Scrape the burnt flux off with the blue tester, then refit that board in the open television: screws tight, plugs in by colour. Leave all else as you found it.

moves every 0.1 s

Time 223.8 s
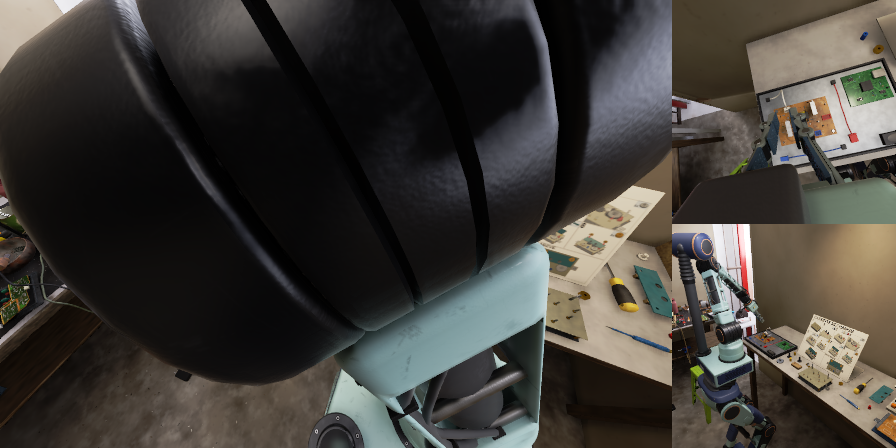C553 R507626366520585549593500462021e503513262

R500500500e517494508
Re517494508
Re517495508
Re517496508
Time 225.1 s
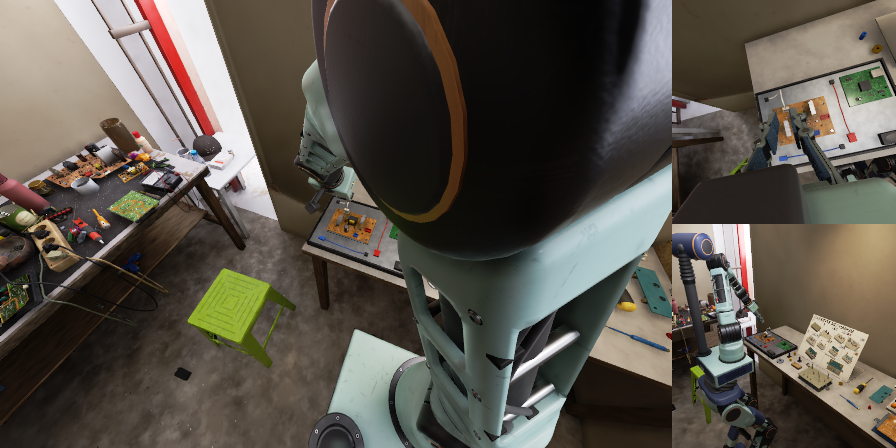C553 R507626366520585549592500462021e514510267

B495475501
B494470502
B494468502
B494467502
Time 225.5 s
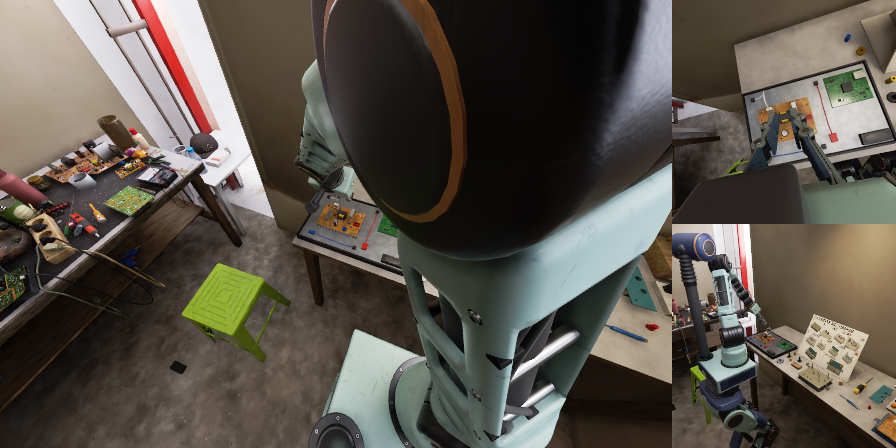C553 R507625366520585549592500462021e513510267

B495468502
B495471502
B495475501
B496481501
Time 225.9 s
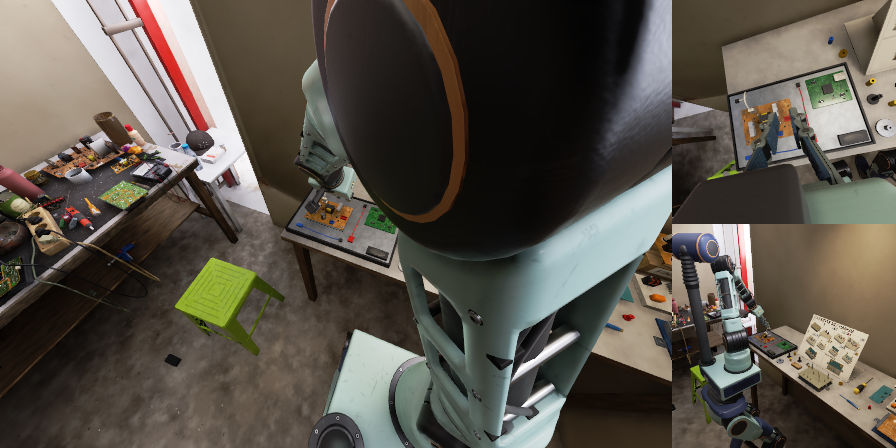C553 R507626366520585549593501462021e513510267

B498488501
B499495501
hold
hold
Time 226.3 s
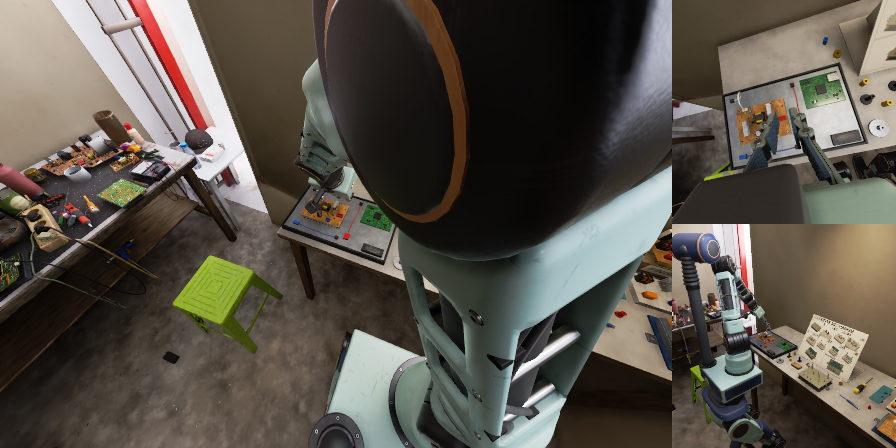C553 R507626366520585549593501462021e513510267

hold
hold
hold
R501502499495500502500
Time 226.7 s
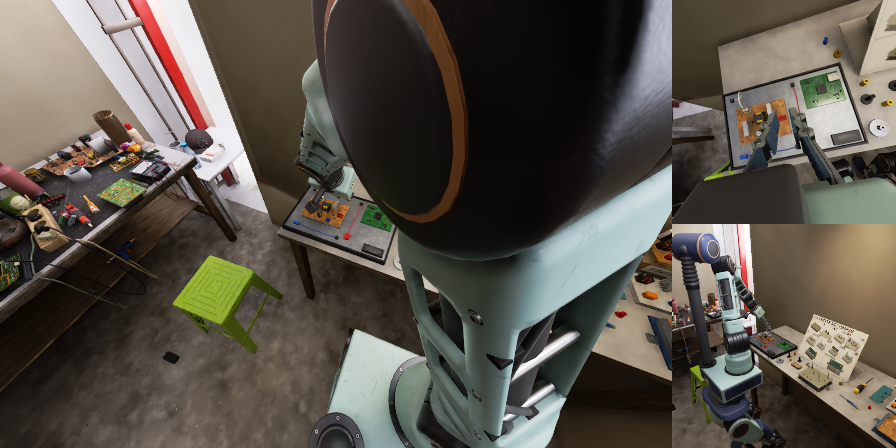C553 R507626366520585549593500462021e513510267

R503504498490500504500
R505506497484500506500
R504508495478499508504
R505510494472499511500
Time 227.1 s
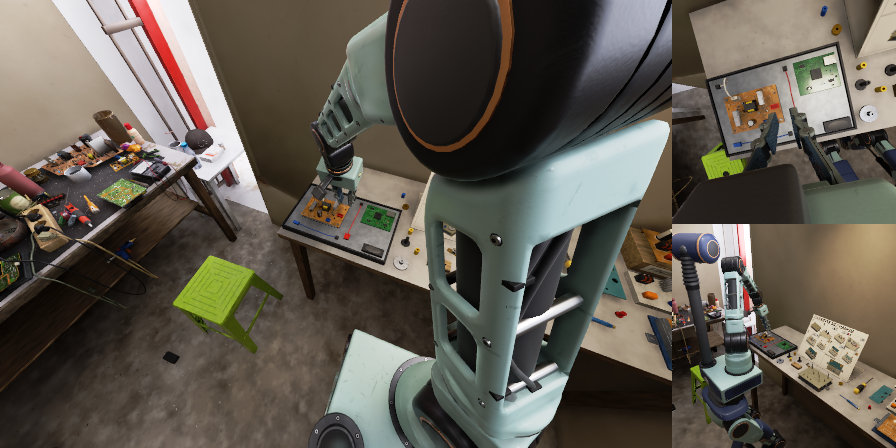C553 R509629364511597523593499463025e520511276

R505511493469499513504
R505511493468499513500
R505511493468499513500
R505511492468499514500
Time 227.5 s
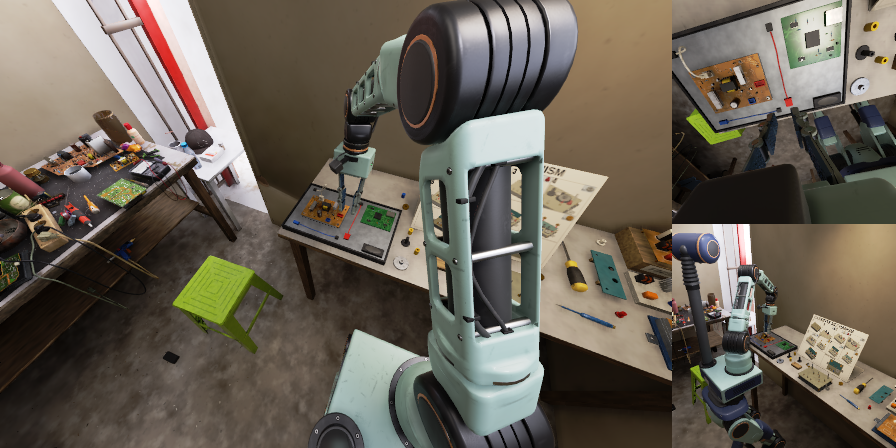C553 R511633361492597476593499464027e527522297

R506512493469499513503
R507519497473499511500
R506525502476500509500
R505526505482500507500
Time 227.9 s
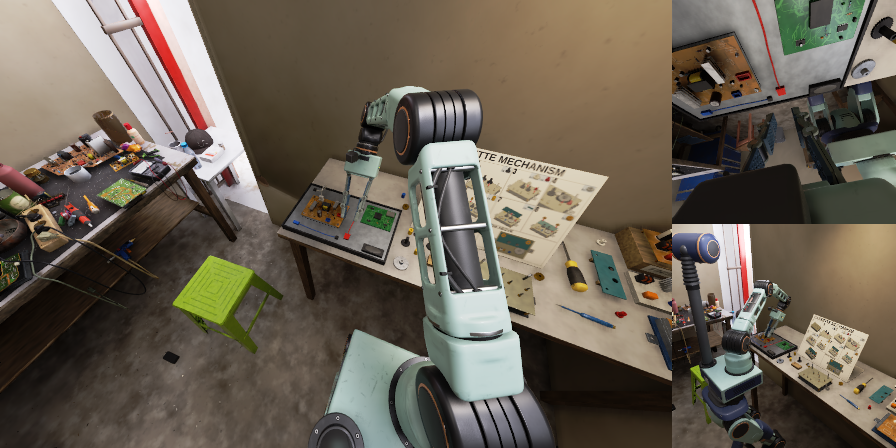C553 R513641360478578442594500465030e534546319

R503523505488500504500
R501513502495500502500
hold
hold
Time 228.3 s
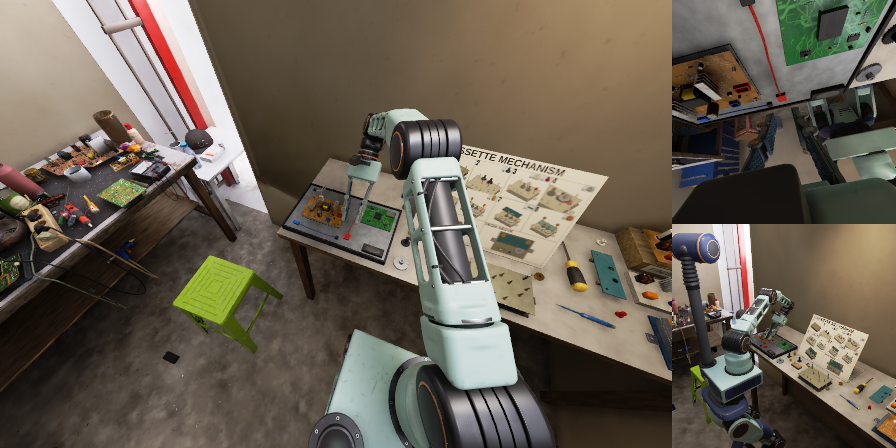C553 R513646361476573436594501466030e536559326

R500500500500500499500
hold
hold
hold
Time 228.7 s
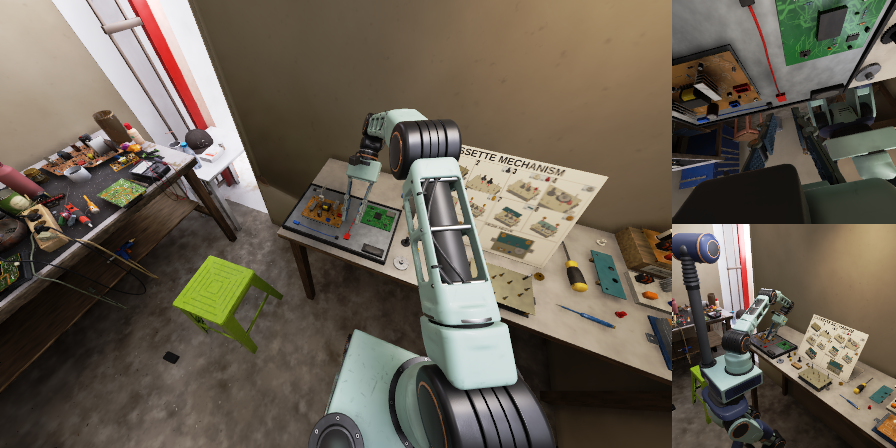C553 R513646361477573436594500466030e536559326

R500509498496500502500
R499517495492500504497
R498522494490500504500
R498520494491500503500
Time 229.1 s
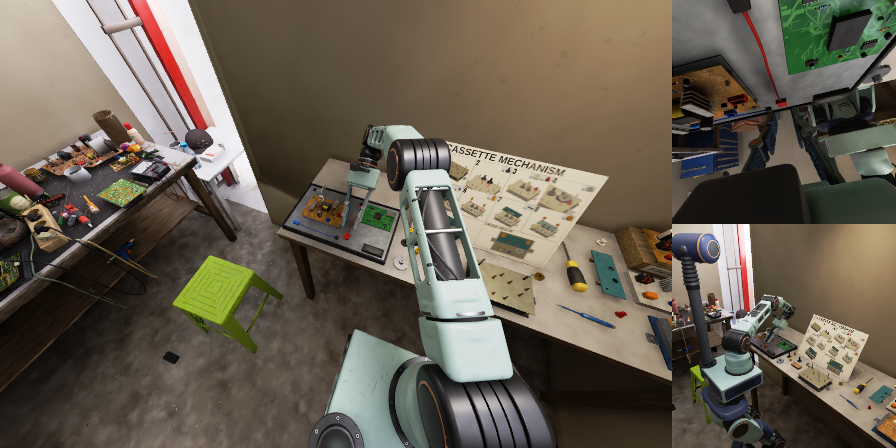C553 R513653359474564428594500466027e537569329

R499517495
R499512496498501501500
R498509496
R498510497500500500500
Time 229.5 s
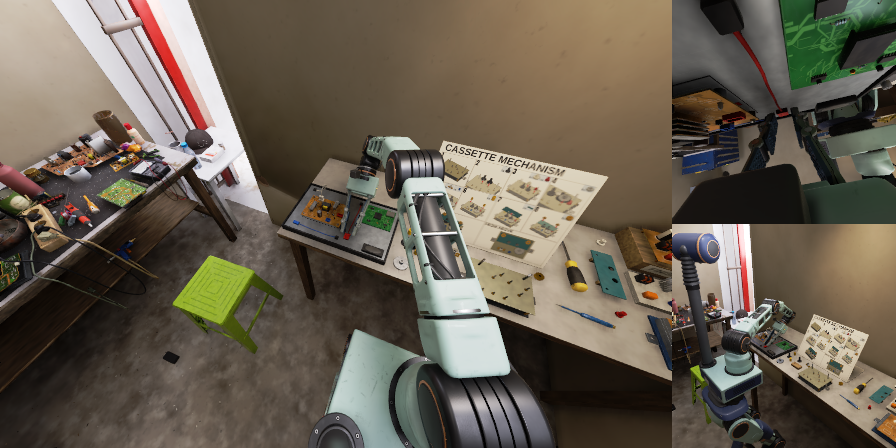C553 R512657358472561426594500465027e538576331

R499506498
hold
hold
R499503499500500500473
hold
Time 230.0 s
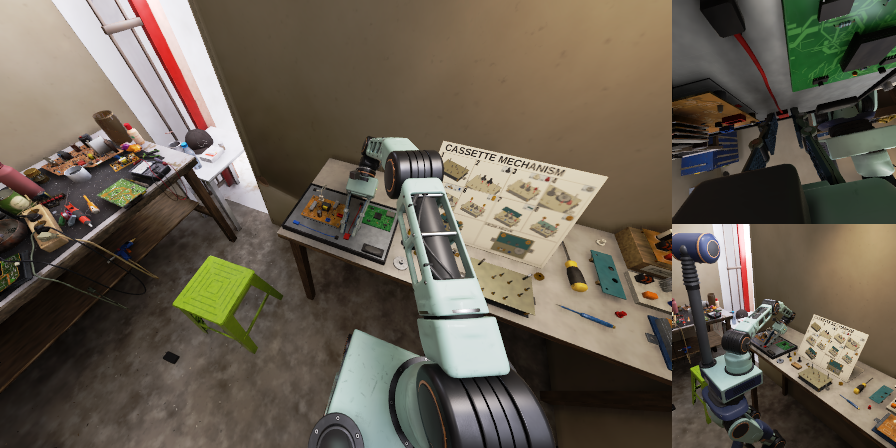C553 R512658358473561426594500466025e538576331

hold
hold
hold
hold
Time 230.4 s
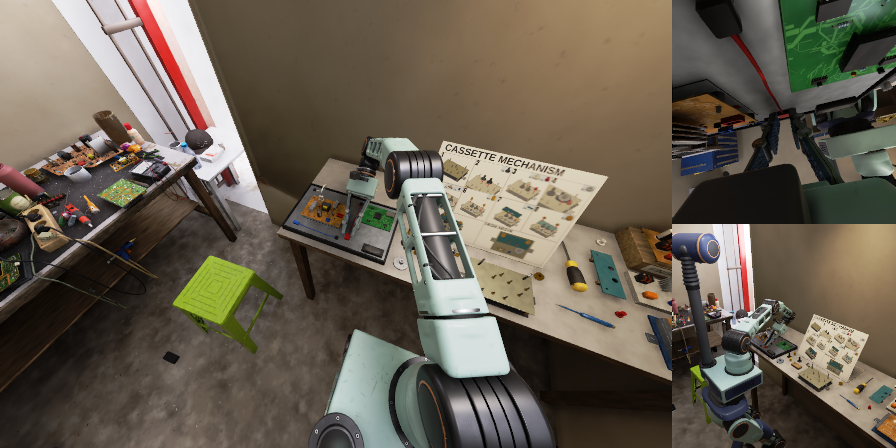C553 R512658357473561426594500466019e538577331

R499497500502500500500
R499487502504500499500
R501476504507500498500
R502472505509500496500
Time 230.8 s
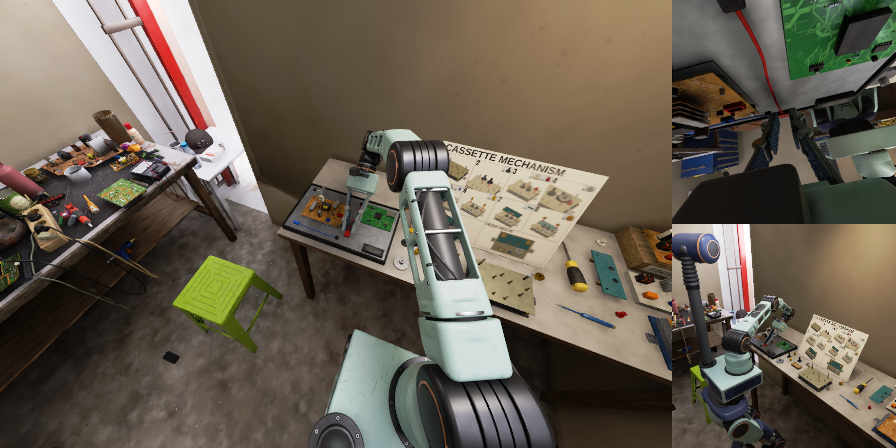C553 R512653358474566429594501465019e537568329

R500477506513500494500
R497487506518500492500
R495494507523501491500e481444469
R493496508527501489500
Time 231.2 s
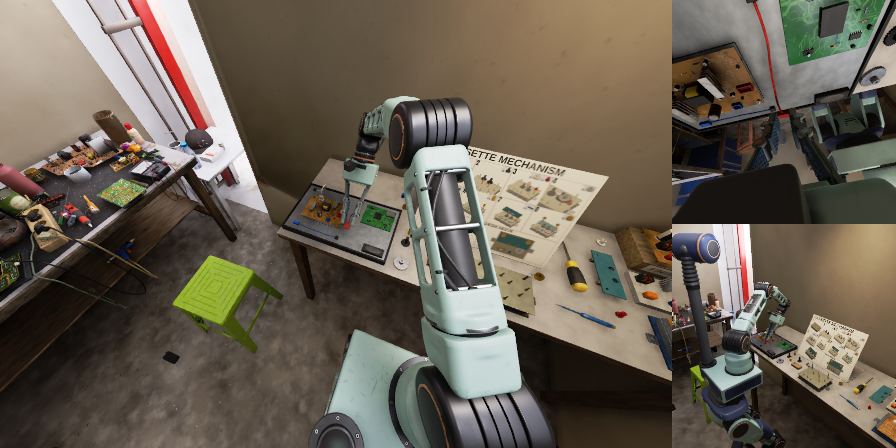C553 R511647361481584449594500465019e532546319

R493496508529501488500
R493496508529501488500
R493496508529501487500
R493497508529501487500
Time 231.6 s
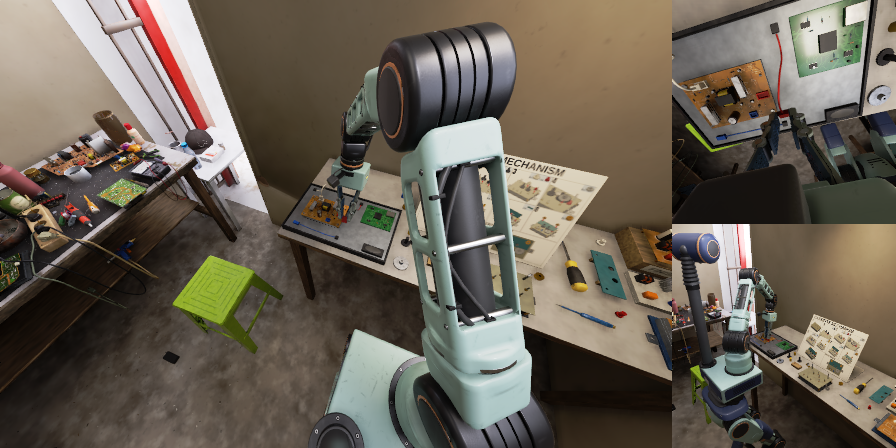C553 R508645364497599490593499463019e522526300

R493496508529501488500
R493496508529501488500
R492496508528500488500e461493461
R492497507525500489500e456502465
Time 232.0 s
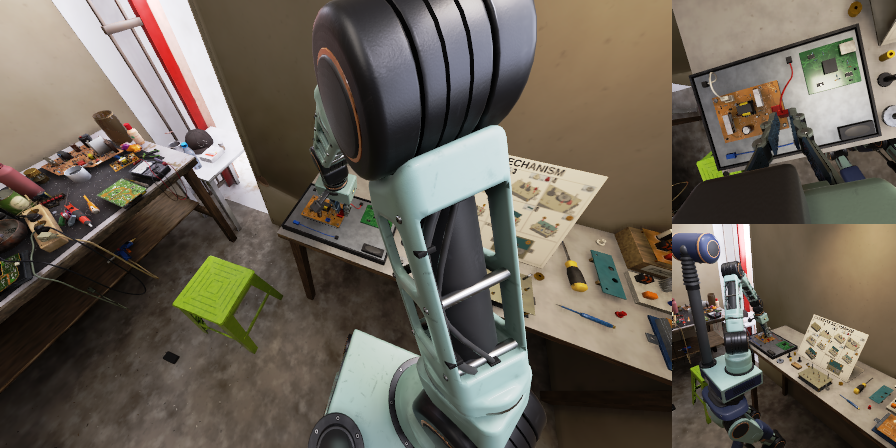C553 R506643367514594532592499462019e509518282

R494498506522501491500e450511467
R495502504517501493500e447519470
R496506503512500495500
R497512501507500497500
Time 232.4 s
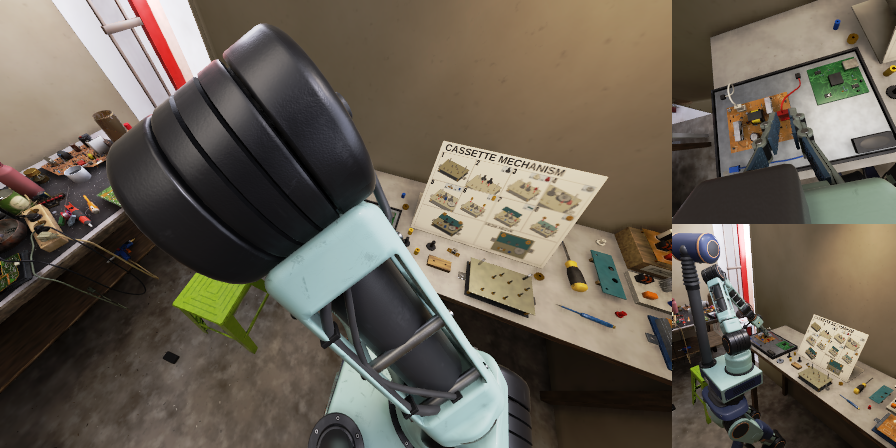C553 R503644369523580555592501461019e489525270

R499515499
R500510499
hold
hold
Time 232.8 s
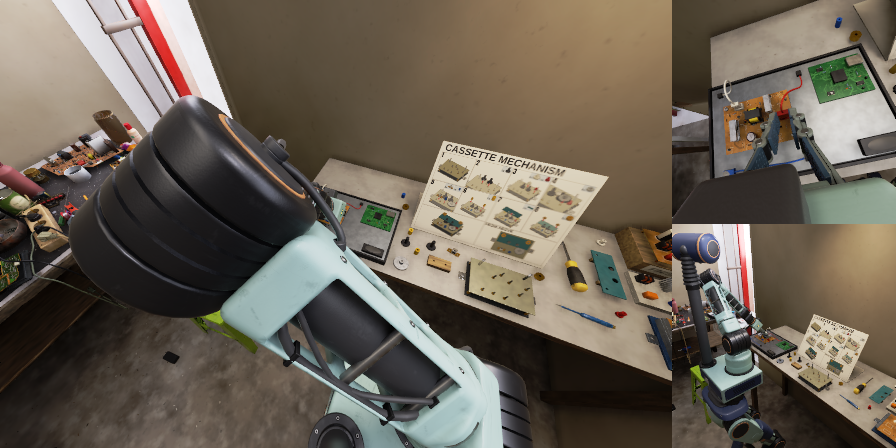C553 R503648369524579557592500461019e483529269

hold
hold
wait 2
R500504500
R501507500
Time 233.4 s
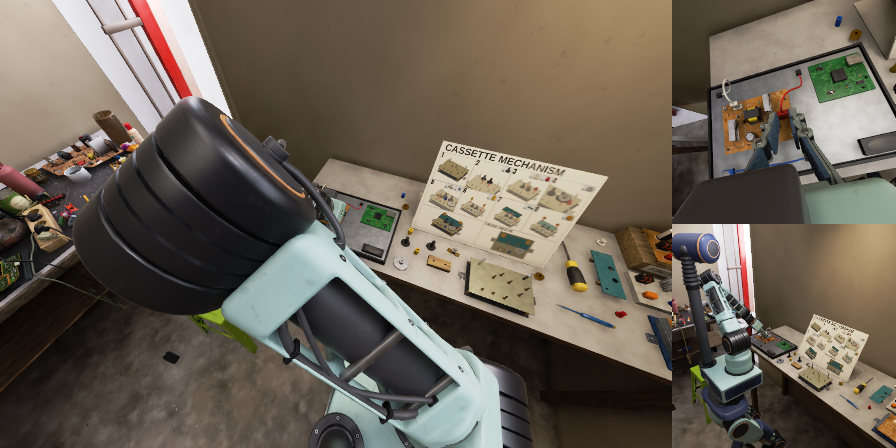C553 R503649369524579557592500461019e483530270

R501507501
R501505502
R501503503
R501502502
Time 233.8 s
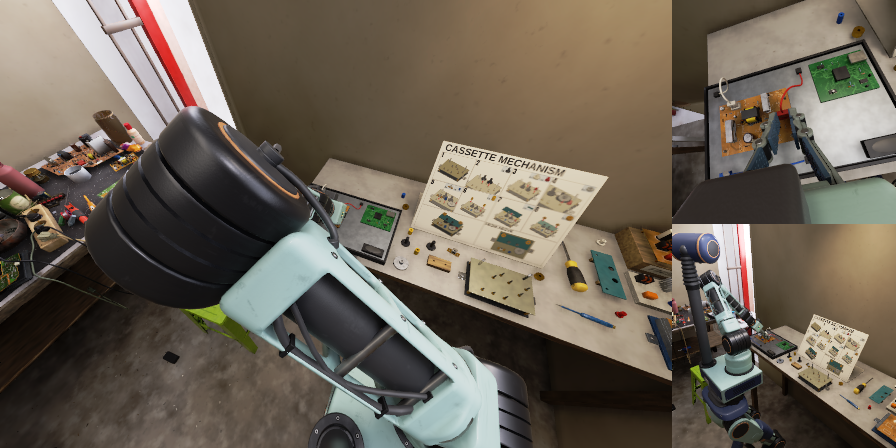C553 R503651369524579557592500461019e482531271

R501502502
R502503503
R502504503
R501506502
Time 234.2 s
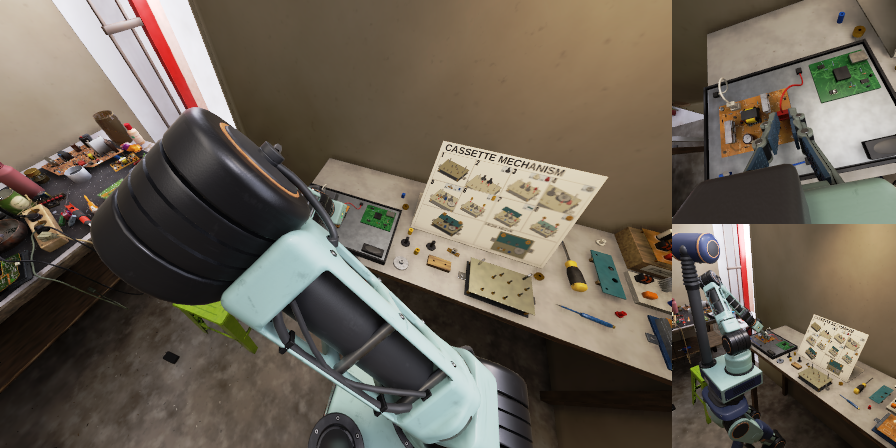C553 R503651370524579557592501461019e482532272

R501507501
R501507501
hold
hold
hold
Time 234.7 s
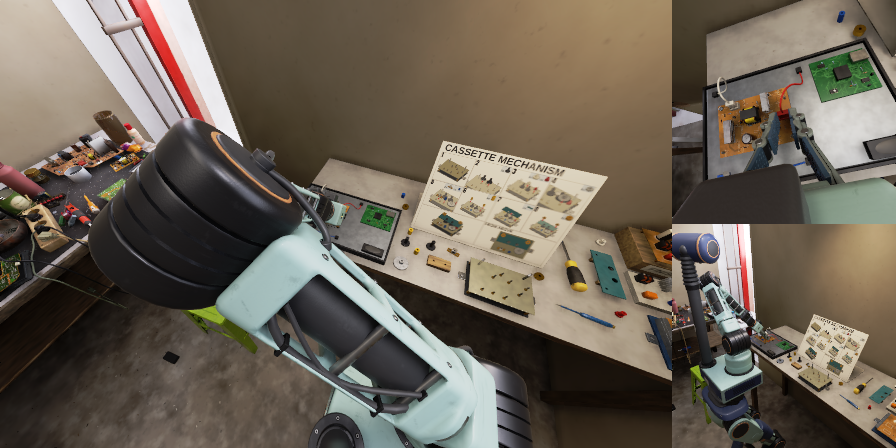C553 R503652370524578557592501461019e480533272

R501507501
R501510501
R501511501
R501514501
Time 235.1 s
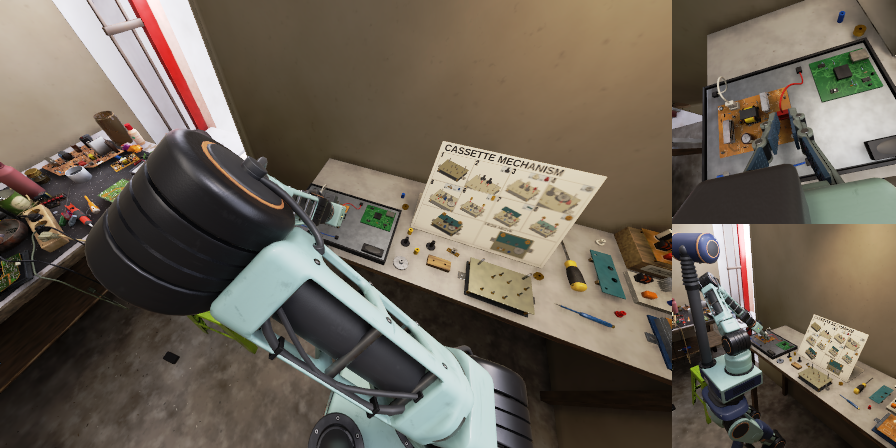C553 R503653370524578558592501461019e479535272

hold
R502513501497500500500
hold
hold
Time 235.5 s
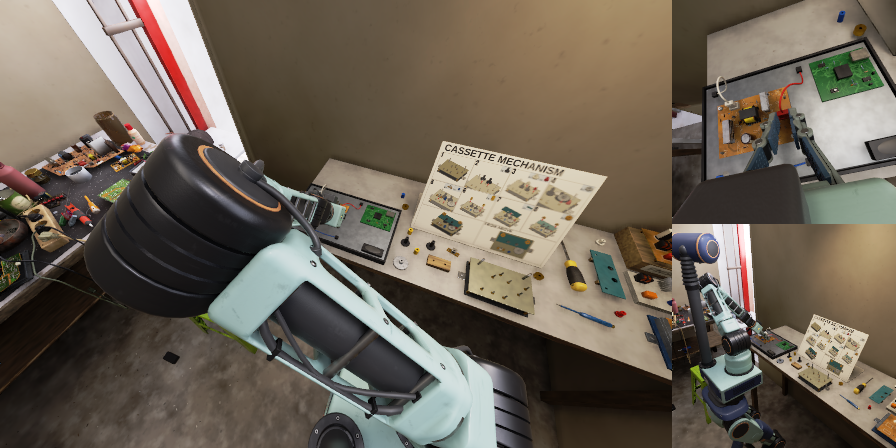C553 R503653370524577558592501461019e478535272

R502508501
R502503501
R502501501
R502499501
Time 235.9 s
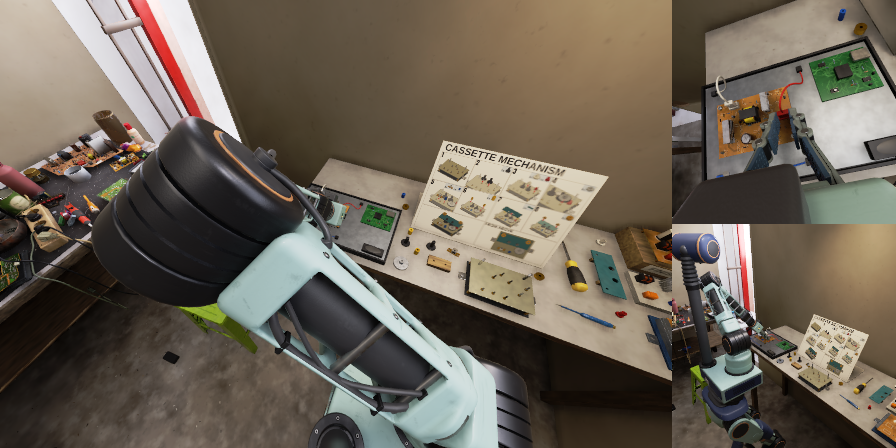C553 R503653370524579557592501461019e481533272

R501498501
hold
hold
R501503500
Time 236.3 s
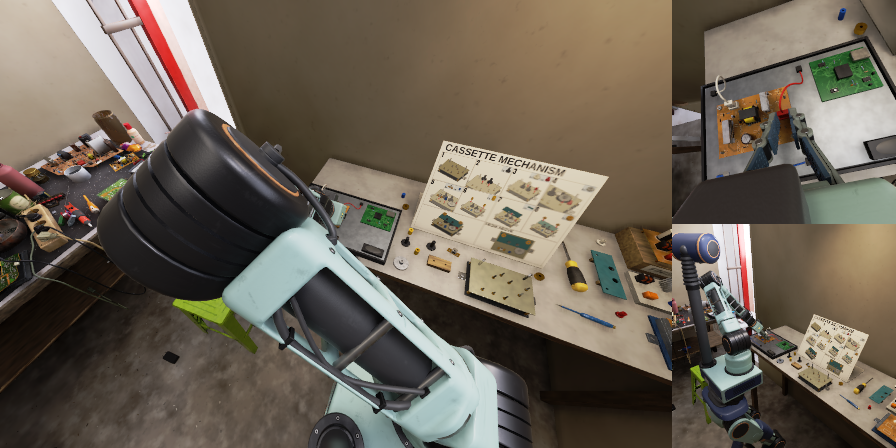C553 R503653370524579556592500461019e482532272

R502507500
R502511500
R502514500
R501515500
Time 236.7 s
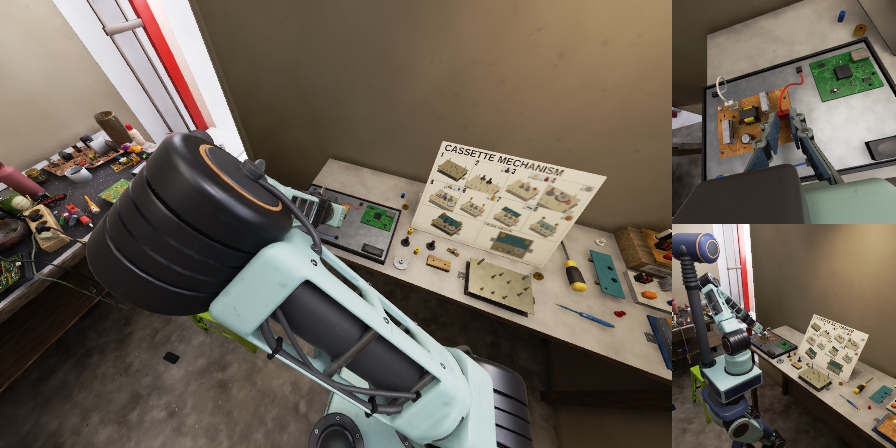C553 R503653371524577559592501461019e478535272

hold
hold
hold
R501507500497500500510
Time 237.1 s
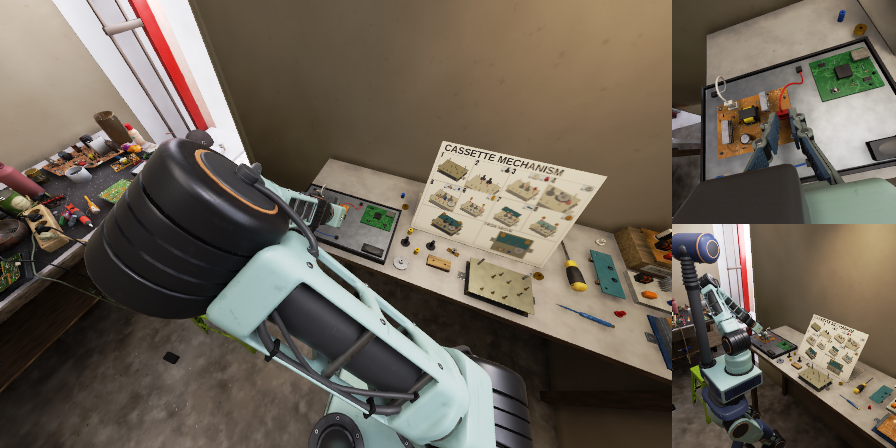C553 R503654370524577559592501461019e478536271

R501502500497500500508
R501498501
R500496499
R497491495
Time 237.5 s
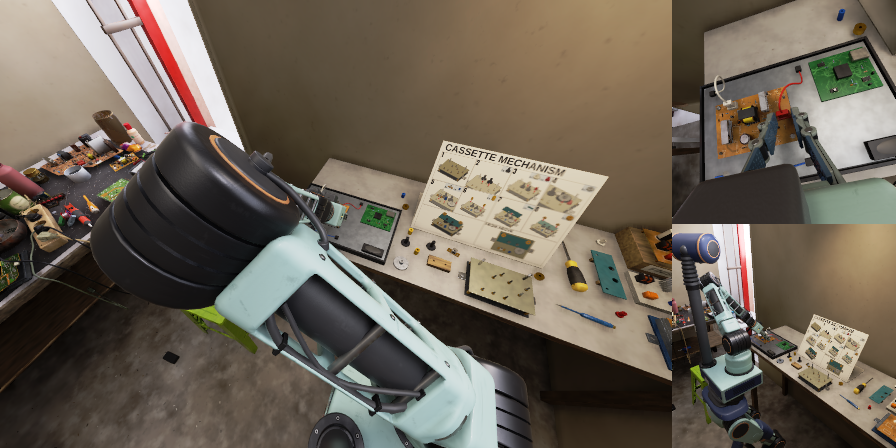C553 R503653369524579557592500461027e480534271

R495485489
R493478484
R491473482500500500503
R492467481
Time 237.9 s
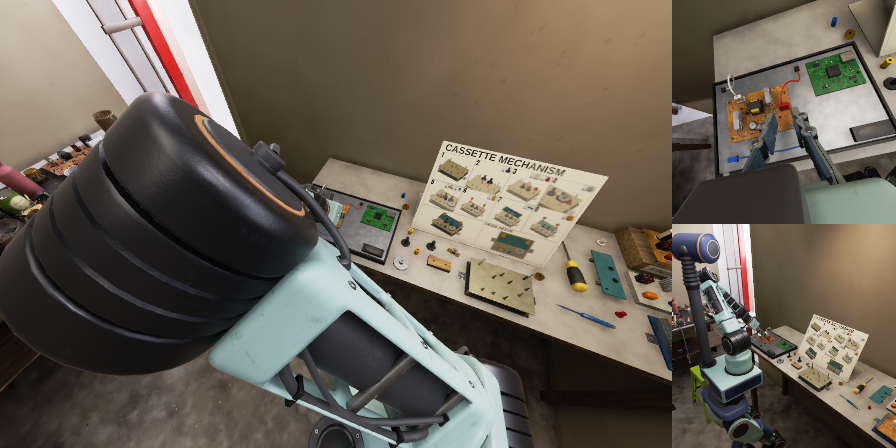C553 R500643362524579557592500461029e484526263

R491463483500501501500
R491469489499505506500
R489481497499510513500
R486492503499516522500
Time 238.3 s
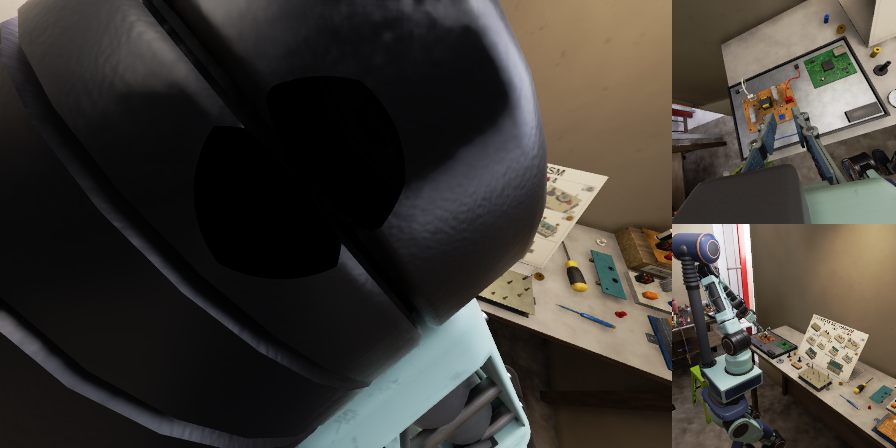C553 R495632358518582554587512452030e495516257

R483501505498521529497
R480504507495526535500
R478505508493529537496
R478504508491530536500
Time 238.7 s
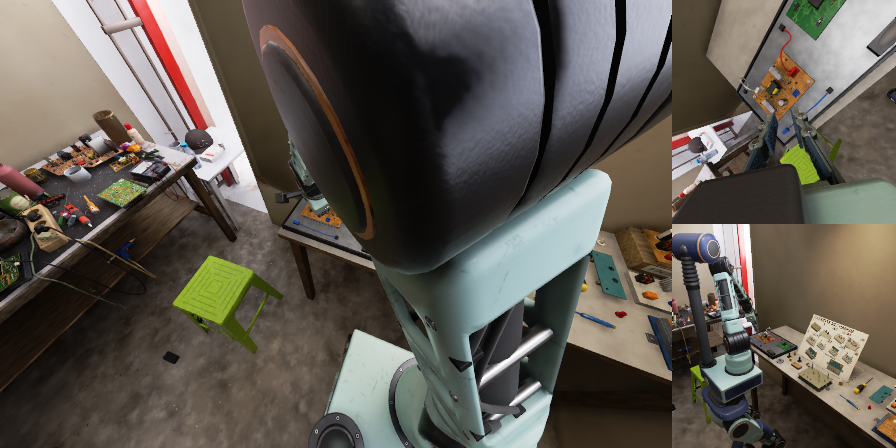C553 R486633361494589544545542421026e509512267

R478503507489529534500
R478503507485529533500
R477504507481530533500
R478505507479529531497
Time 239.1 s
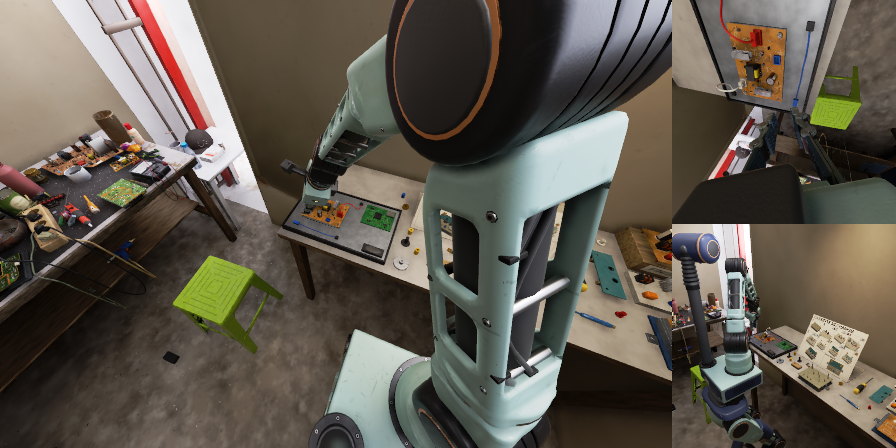C553 R477635364467589532486529405024e522513280

R480504506479525527500
R486509504484518523500
R494519501492511521500
R502524498499506517500
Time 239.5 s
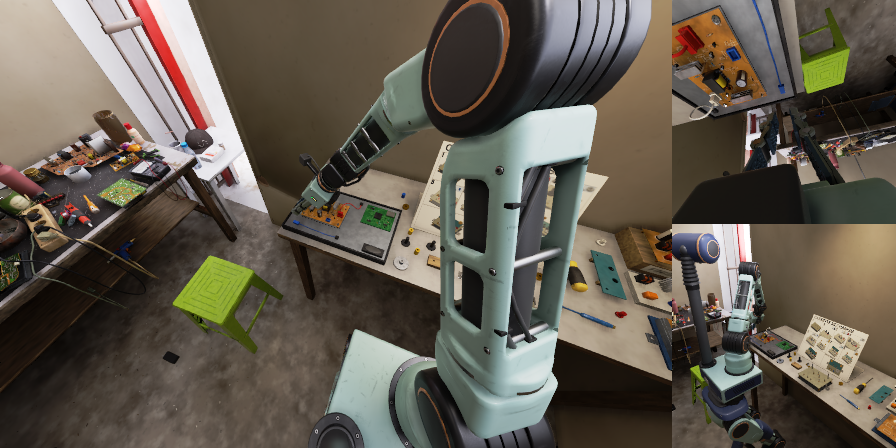C553 R472640365446580525459501409023e531518293

R507522497503502513500
R506516496503500508500
hold
R500502499501500501500
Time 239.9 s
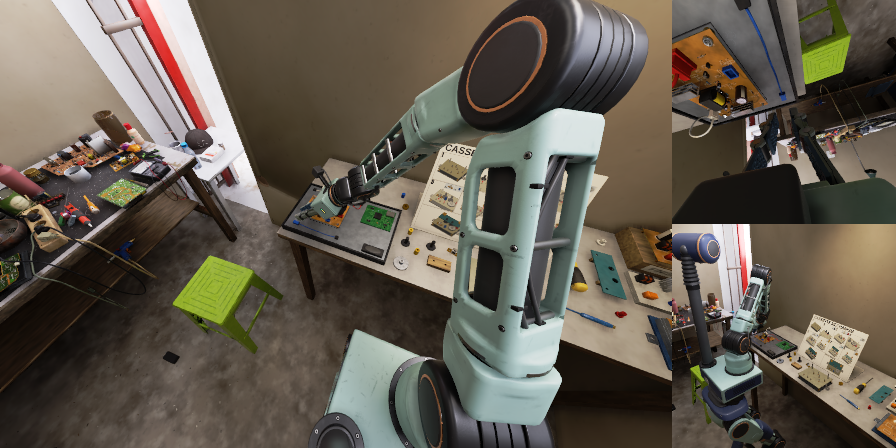C553 R474645365438573529458500409023e544523301

hold
hold
hold
R496510499501499504500
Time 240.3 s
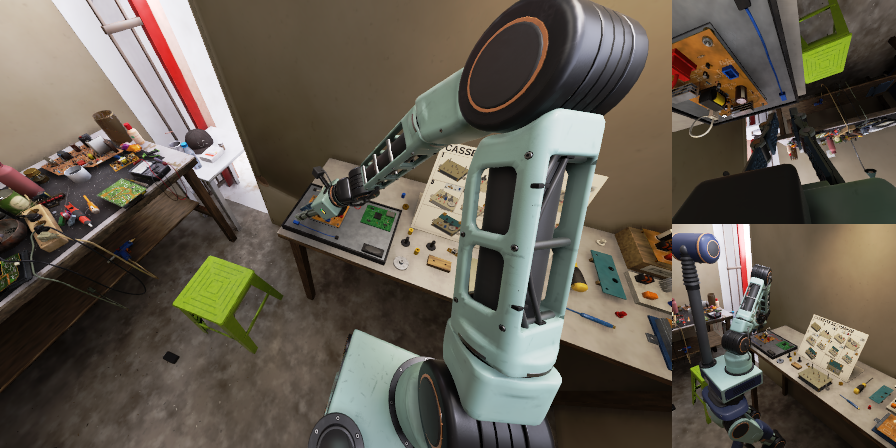C553 R473646365438573529458500409023e544523301

R494518500503499508497
R494522501504499510500
R494520501504500509500
R496517502502500505500
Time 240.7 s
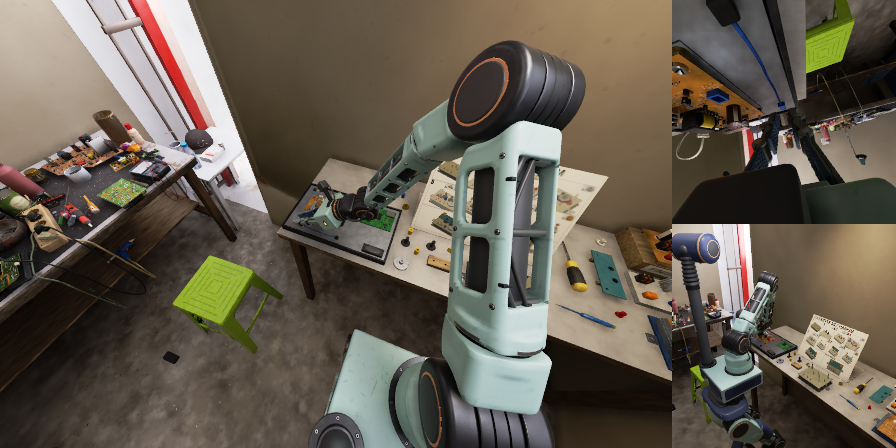C553 R471654365429563532459500409020e548533310

R496512501
R496510501
R496509501
R498506501
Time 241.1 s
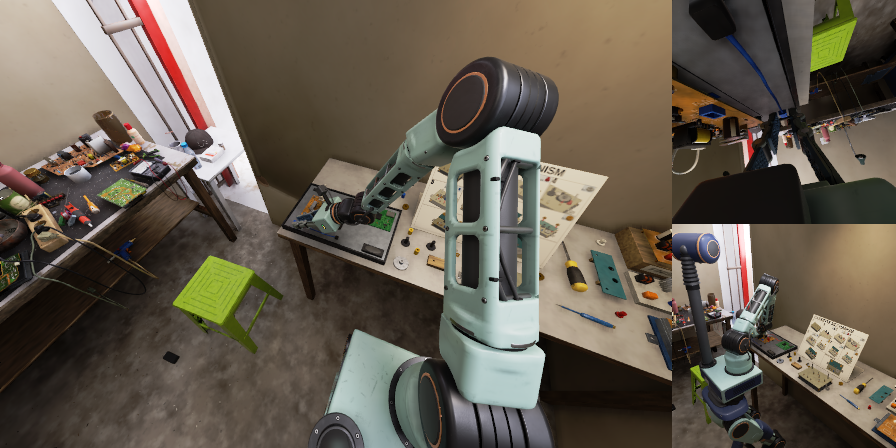C553 R469659366428562532459500409020e547537314

R499503500500500500500
hold
hold
R499503500500500500480
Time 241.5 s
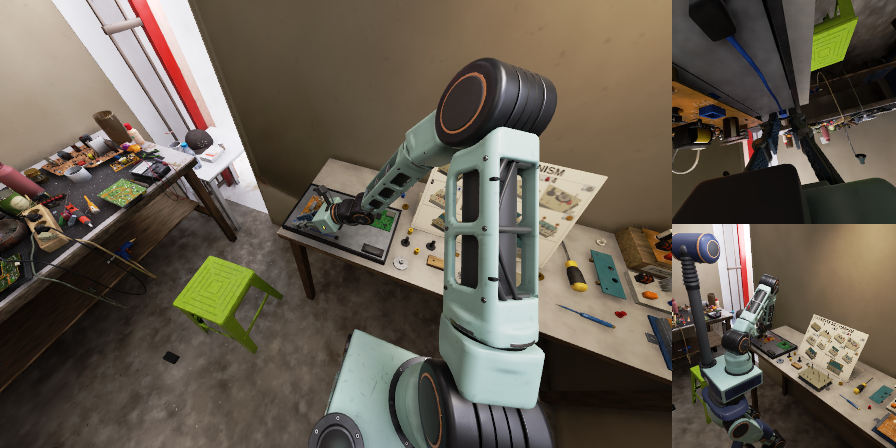C553 R469659366428561532459500409020e547537314

hold
hold
hold
hold
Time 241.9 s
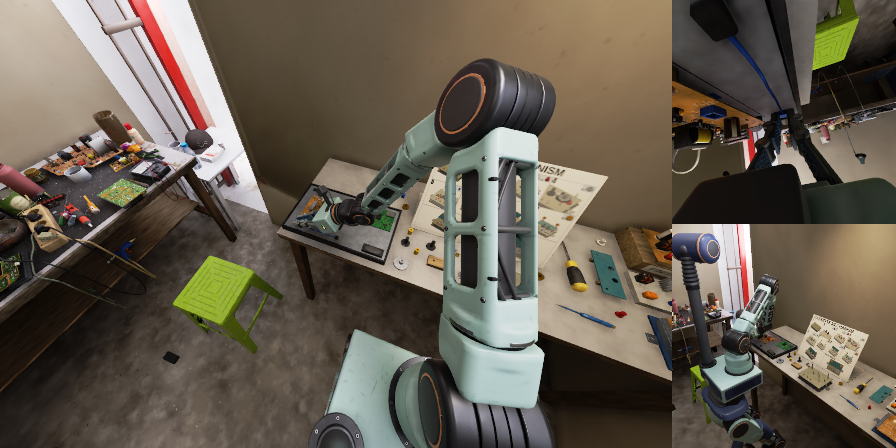C553 R469659366428561533459500409012e546538314

hold
R500496498498500498500
R501485497497500496500
R504475498498499493500
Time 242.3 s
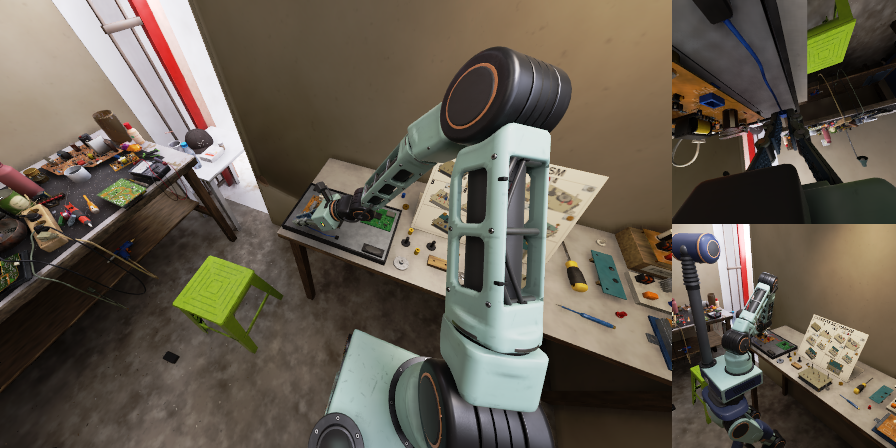C553 R470655365431565531459500409012e547534312

R506472498499497490500
R507479499504495487500
R509489500511491483500
R510496500516487479500
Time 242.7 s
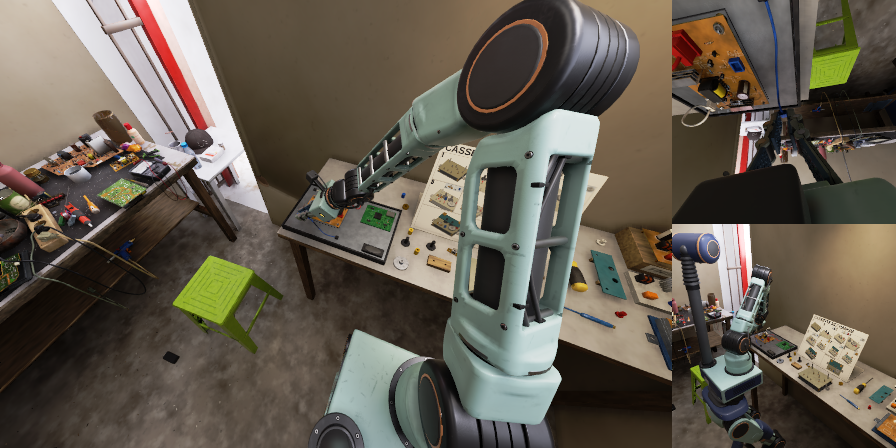C553 R473647365443576532470518406012e544524302

R511498500517485478500
R511499499517486477500
R512498499516485476500
R511497499514483474500
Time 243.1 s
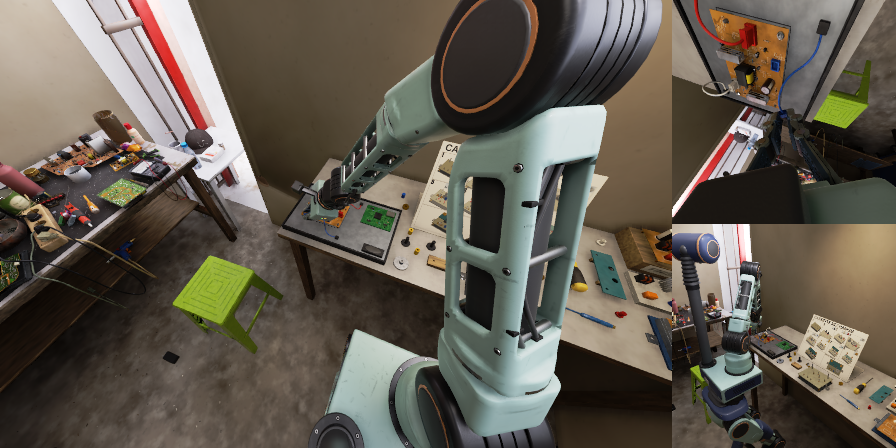C553 R478646365462583541503546411012e534518293

R512498500513482473500e470492480
R515498500513480469500e465494478
R516496499515475462500e467496479
R517494501512475461500
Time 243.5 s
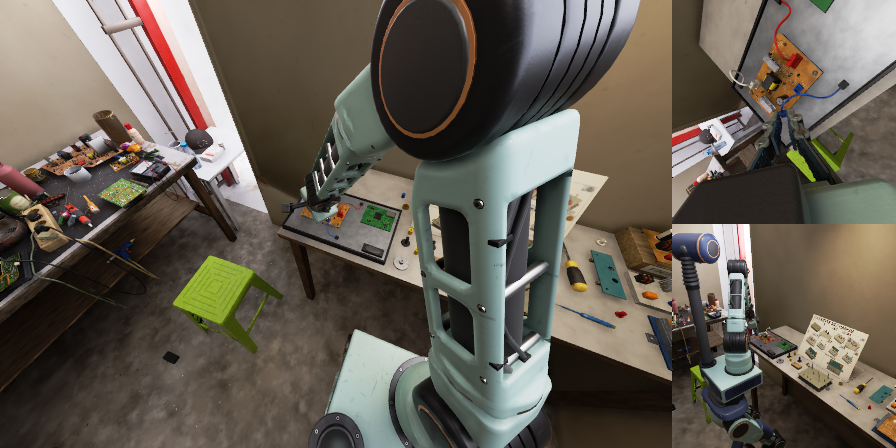C553 R485644365489585551555548432012e521515284

R515495502505479465500
R514498499501482468500
R512498498500483470500
R510498499500484473500
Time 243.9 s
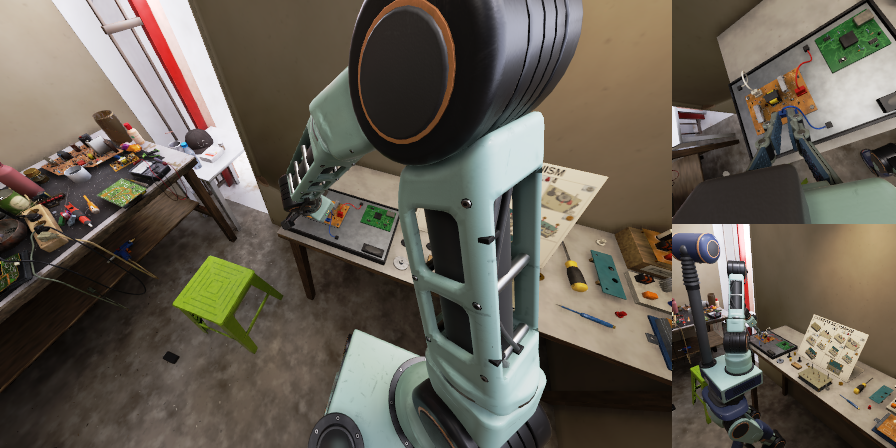C553 R490643365515583554586516452012e518517286

R508502499500488479500
R505506500501492486500
R502513498500496493500
R500515498500499498500
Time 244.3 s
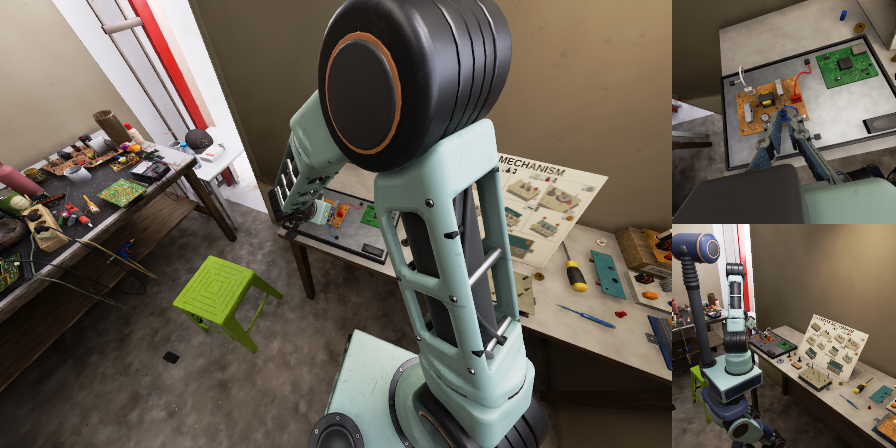C553 R492647364524579556592500462012e513520288

R499510498
hold
hold
hold
hold
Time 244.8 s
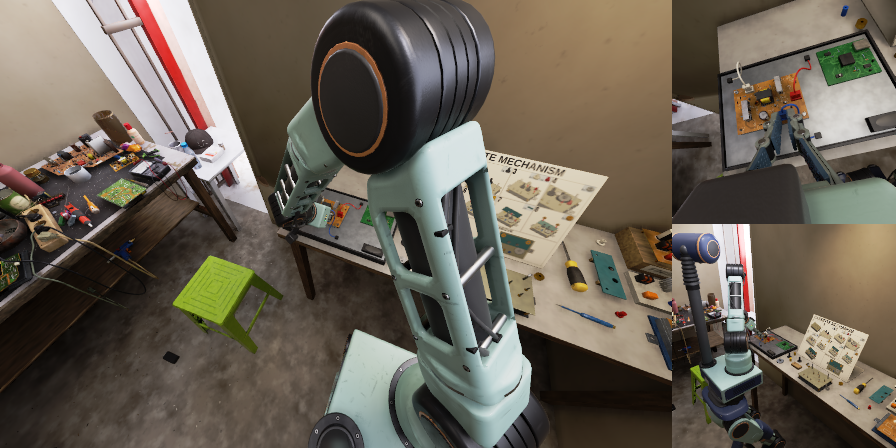C553 R492648364524579557592500462012e511521289

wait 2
R499504500
R498508500500499500500
R499508501
R500505502
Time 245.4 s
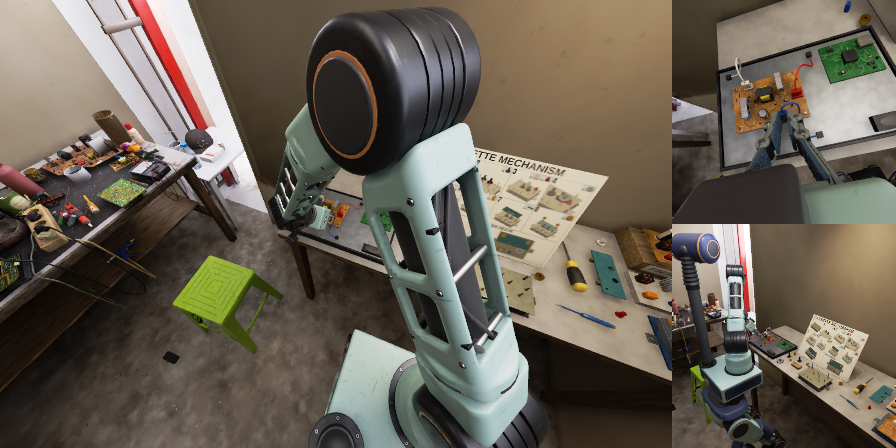C553 R491651364523579557593500462012e510523290

R501503503
R502503502
R501502502
R501502501
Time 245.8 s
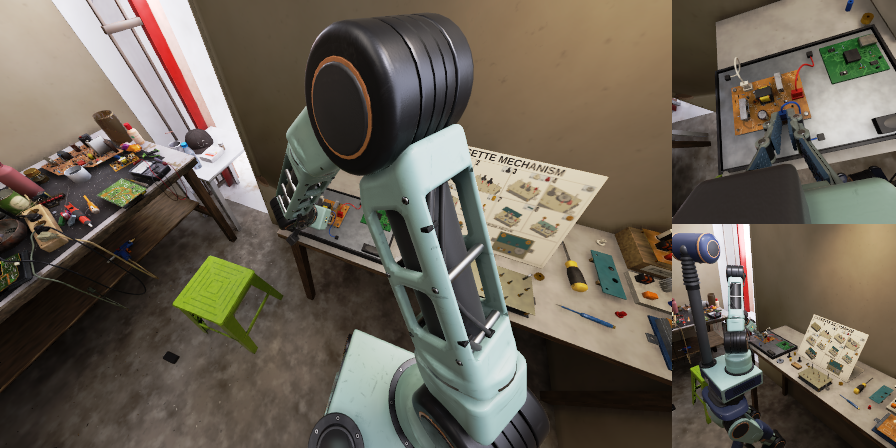C553 R492652365523579557593500462012e510523291

R501503501
R500505501
R500505501
R500505501
